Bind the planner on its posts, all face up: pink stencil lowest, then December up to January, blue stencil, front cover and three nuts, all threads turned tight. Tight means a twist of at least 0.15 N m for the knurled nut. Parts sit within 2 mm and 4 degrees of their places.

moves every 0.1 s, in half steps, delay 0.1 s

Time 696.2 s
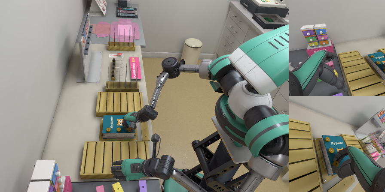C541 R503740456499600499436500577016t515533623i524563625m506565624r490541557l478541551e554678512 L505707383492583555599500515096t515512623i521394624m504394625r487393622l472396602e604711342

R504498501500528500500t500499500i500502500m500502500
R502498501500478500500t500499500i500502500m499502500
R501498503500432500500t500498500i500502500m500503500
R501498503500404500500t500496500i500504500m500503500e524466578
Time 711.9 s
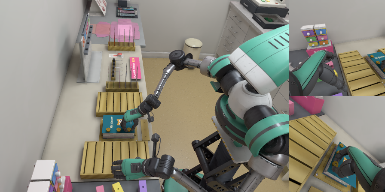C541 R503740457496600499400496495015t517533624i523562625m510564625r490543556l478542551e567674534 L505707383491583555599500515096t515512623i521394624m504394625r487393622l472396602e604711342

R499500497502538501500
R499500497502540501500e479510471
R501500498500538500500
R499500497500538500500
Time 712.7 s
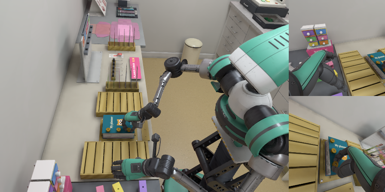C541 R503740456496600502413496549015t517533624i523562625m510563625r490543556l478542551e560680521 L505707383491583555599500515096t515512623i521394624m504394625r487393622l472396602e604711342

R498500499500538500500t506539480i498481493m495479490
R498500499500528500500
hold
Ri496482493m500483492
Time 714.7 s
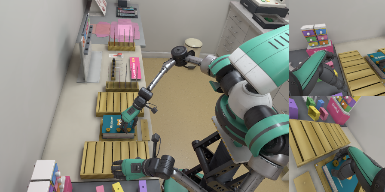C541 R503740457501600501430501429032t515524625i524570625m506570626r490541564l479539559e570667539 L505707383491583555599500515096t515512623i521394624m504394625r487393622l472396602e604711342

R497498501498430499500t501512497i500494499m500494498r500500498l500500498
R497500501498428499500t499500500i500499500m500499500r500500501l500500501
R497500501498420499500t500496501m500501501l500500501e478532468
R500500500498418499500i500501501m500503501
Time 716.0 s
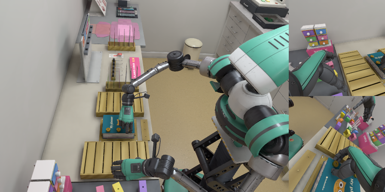C541 R503740458500600497498497400022t515528625i524565627m506566626r490540566l479539560e565672532 L505707383492583555599500515096t515512623i521394624m504394625r487393622l472396602e604711342

R503502503496514500500t500505500i500498499m500500499
R501502503498516499500t500505500
R501502503500514500500t500506500
R502502501500512500500t500506500
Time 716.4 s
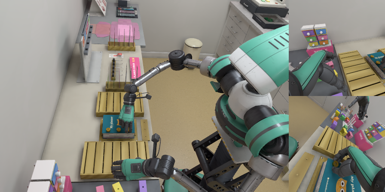C541 R503740458500600495488495401019t514533625i525565626m506567625r490540566l479539560e567672534 L505707383491583555599500515096t515512623i521394624m504394625r487393622l472396602e604711342

R502504501500512500500t501502499i499497499
R500504500500512500500t503516494i498489497m500492497r500500498l500500499
R501504498500512500500t505530486i497482494m500484494r500500497l500500497
R500502500500512500500t507539479i496477491m499480491l501500497
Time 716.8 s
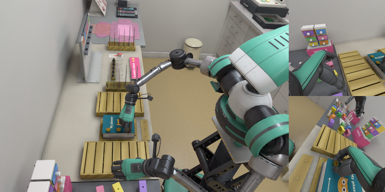C541 R503740458499600496479496402015t514535624i525564626m506566625r490540565l479539559e568672536 L505707383491583555599500515096t515512623i521394624m504394625r487393622l472396602e604711342

R500502500500512500500r500500497
R500502500500512500500r500500497l501501497
R500500500500514500500
R498502499500514500500r500500497l500500498
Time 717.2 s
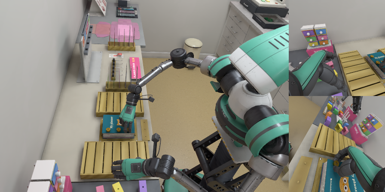C541 R503740458499600496470496405013t512536624i524563626m505566625r491540561l479540555e569671537 L505707383491583555599500515096t515512623i521394624m504394625r487393622l472396602e604711342

R498502499500512500500r500500497l500500498
R500502500500518500500
R500502500502528501500t511537480m500480491r499501497l500501498
R500502500502534501500
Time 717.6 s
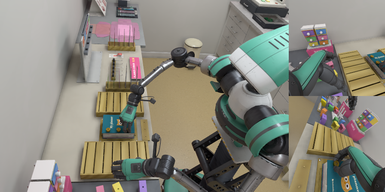C541 R503740458499600496460496409013t510536624i524563625m505566625r491540559l479540553e570670538 L505707383491583555599500515096t515512623i521394624m504394625r487393622l472396602e604711342

R498502499500536500500e505486508
R500502500500536500500r500501499l500501499
R500502500500538500500
R498502499500538500500
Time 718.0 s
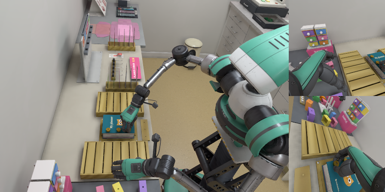C541 R504740457498600497435496425013t511536624i524563625m504566625r490541557l478541551e572668540 L505707383491583555599500515096t515512623i521394624m504394625r487393622l472396602e604711342

R498502499500536500500t512537480r500502499
R501502498502536501500
R499502497502538501500
R498502499500532500500
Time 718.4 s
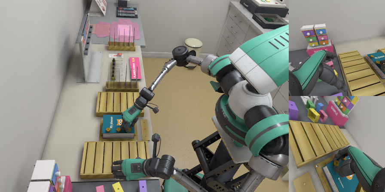C541 R504740457496600498417496445012t510537623i525562625m504564625r490543556l478542551e572670540 L505707383491583555599500515096t515512623i521394624m504394625r487393622l472396602e604711342

R498500499500522500500
R498500499500516500500t514537480i495478491m501482491
R497502501500514500500
R497502501500512500500
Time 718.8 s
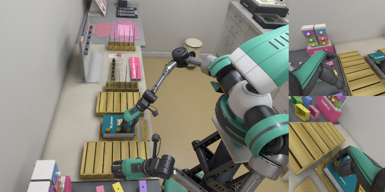C541 R504740457496600497410495457012t510537624i525563625m504564624r490543556l478542551e572671539 L505707383491583555599500515096t515512623i521394624m504394625r487393622l472396602e604711342

R497500501502512501500
R498500499502518501500
R498500499500528500500
R498500499500534500500t515537479i495477490
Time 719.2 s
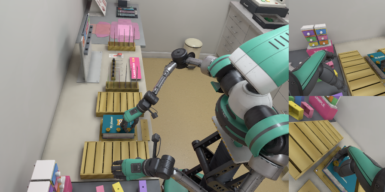C541 R504740457496600498405495469012t511536624i525563625m504564624r490543556l478542551e571673538 L505707383491583555599500515096t515512623i521394624m504394625r487393622l472396602e604711342

R498500499500538500500e484508481
R497500501500530500500
R497500501
Rt511538479m502485493
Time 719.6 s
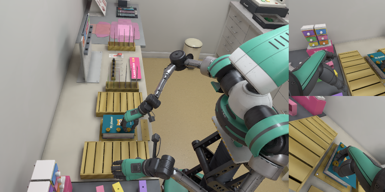C541 R504740457495600499401495488013t515535624i522565626m504563624r490543556l478542551e569674535 L505707383491583555599500515096t515512623i521394624m504394625r487393622l472396602e604711342

hold
hold
R500500500502510501500
R501500498502524501500t507539479
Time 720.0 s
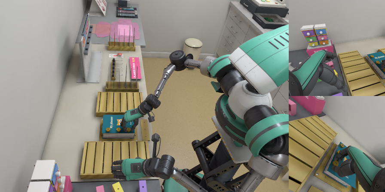C541 R503740457495600499401495491014t517535624i521565626m506563624r490543556l478542551e569674535 L505707383491583555599500515096t515512623i521394624m504394625r487393622l472396602e604711342

R499500497500534500500
R499500497500538500500
R500500500500530500500
R500500500500516500500
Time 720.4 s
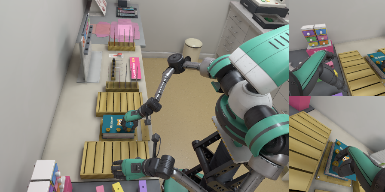C541 R504740456496600500401496514014t515535624i521565626m506564624r490543556l478542551e566677530 L505707383491583555599500515096t515512623i521394624m504394625r487393622l472396602e604711342

Rt507538479i499475490
hold
hold
R498500499502508501500
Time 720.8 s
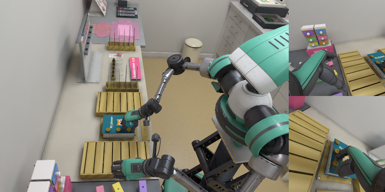C541 R504740456496600500401496517014t516535624i524564626m507564624r490543556l478542551e565678530 L505707383491583555599500515096t515512623i521394624m504394625r487393622l472396602e604711342

R498500499502524501500
R498500499500534500500
R498500499500538500500e482510469
R498500499500540500500i496478491m499483492
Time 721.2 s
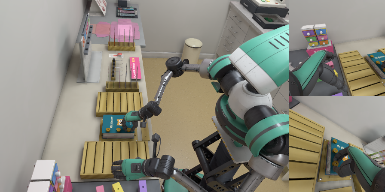C541 R504740456496600501407496538013t512535624i525563626m507565625r490543556l478542551e563680525 L505707383491583555599500515096t515512623i521394624m504394625r487393622l472396602e604711342

R498500499500538500500
R497498501502538501500
R497498501502540501500t514537480m498481491
R497498501500540500500
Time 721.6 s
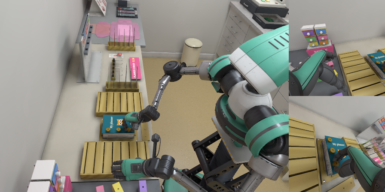C541 R503741456496600503422495562012t507536623i525561625m506565625r490543556l478542551e559683517 L505707383491583555599500515096t515512623i521394624m504394625r487393622l472396602e604711342

R497498501500538500500t518537480
R502500501500496500500
Rt521537480
R501498503
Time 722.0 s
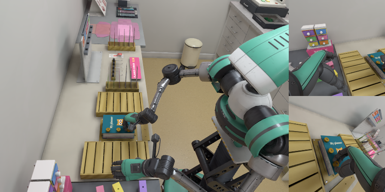C541 R503741455496600503425496566011t508537623i526561625m504564624r490543556l478542551e559684516 L505707383492583555599500515096t515512623i521394624m504394625r487393622l472396602e604711342

hold
Rt519538479i495479491m501483492
Rt517533484i495482493m501485494
R499500502500498500500t508515496i497493498m501494498
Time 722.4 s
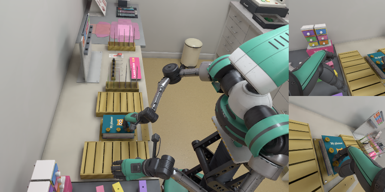C541 R503741455497600503425496566011t509536623i527561625m504564624r490543556l478542551e559684516 L505707383491583555599500515096t515512623i521394624m504394625r487393622l472396602e604711342

R499500502500492500500t499500500i499501500m500501500
R499498502500492500500t499499500i500501500
R499500504500494500500t500499500i500502500m499502500
R499500504500496500500t501499500i499502500m500502500
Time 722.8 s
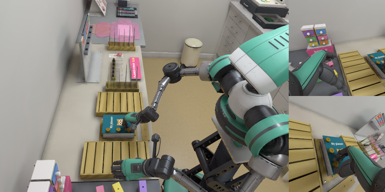C541 R503740456496600502422496562016t508533624i526563626m504565625r490543556l478542551e560684517 L505707383492583555599500515096t515512623i521394624m504394625r487393622l472396602e604711342

R500498504t501497499i500504499m500505500
R501490503t504487499i499509499m501511500r500499502l500499504
R500478500t506486499i499508500m502508500r500498506l500499503
R500458500t505491501i498505501m502504501r500498504l501498506
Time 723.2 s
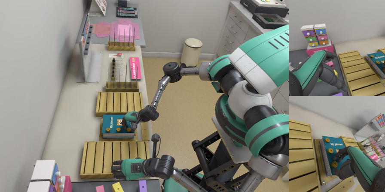C541 R503738456496600502421496561035t512523623i525571625m504575625r490542558l478541554e560683518 L505707383492583555599500515096t515512623i521394624m504394625r487393622l472396602e604711342

R502440501500498500500t503498501m502499501r500499506l501499504e493474508
R507430505500492500500m501497500r500499505l500500503e497468518
R517430511499482497500l500500502e507468533
R534444524500472496500t500501500e524470554
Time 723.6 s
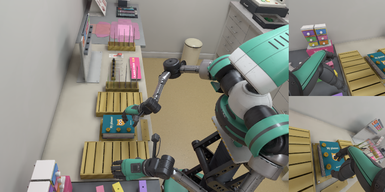C541 R505724458496600502417496556037t515521624i524573626m506573625r490540565l478540558e560677523 L505707383492583555599500515096t515512623i521394624m504394625r487393622l472396602e604711342

R549464536500466496500r500500501e543472574
R556482545498464495500l500500501e557470580
R560494546498464495500
R552498537499470497500
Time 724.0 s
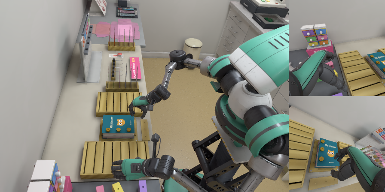C541 R516719466499600500405499532037t515521624i524573626m506572625r490540566l478539559e572670539 L505707383491583555599500515096t515512623i521394624m504394625r487393622l472396602e604711342

R541500526499480497500
R524500516501490498500
hold
hold
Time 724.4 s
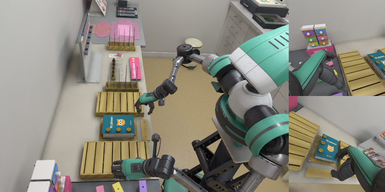C541 R522719470499600500403499523037t515521624i524573626m506572625r490540566l478540559e578668545 L505707383491583555599500515096t515512623i521394624m504394625r487393622l472396602e604711342

hold
hold
hold
hold
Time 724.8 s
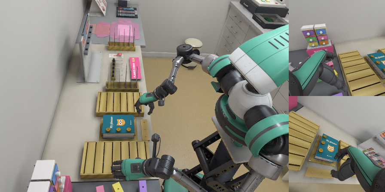C541 R522719470500600500403500523037t515521624i524573626m506572625r490540566l478540559e578668545 L505707383491583555599500515096t515512623i521394624m504394625r487393622l472396602e604711342

hold
hold
hold
hold
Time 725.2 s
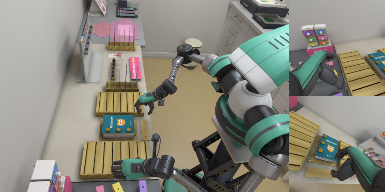C541 R522719470500600500403500523037t515521624i524573626m506572625r490540566l478540559e578668545 L505707383491583555599500515096t515512623i521394624m504394625r487393622l472396602e604711342

hold
hold
hold
hold
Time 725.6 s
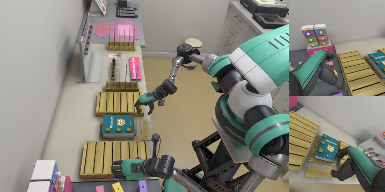C541 R522719470500600500403500523037t515521624i524573626m506572625r490540566l478540559e578668545 L505707383491583555599500515096t515512623i521394624m504394625r487393622l472396602e604711342

done
